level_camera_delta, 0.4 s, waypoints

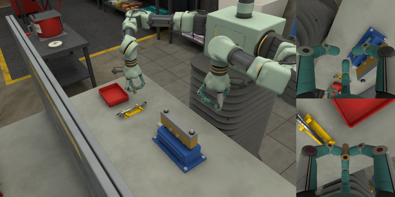R -120 698 1006, 1 100 0, 54 0 84, 13, tips 0 -16 132, 12 7 132, -13 7 132. L 218 588 713, 0 100 0, 5 0 -100, 29, tips 0 23 132, 19 -11 133, -19 -11 132. Base. Camera 777, -4 60 80, 100 7 0

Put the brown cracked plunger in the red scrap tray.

R369477549500517501487t500503498i496498497m505497497 L500500500500500500501t500500500i500500500m500500500 B500500500
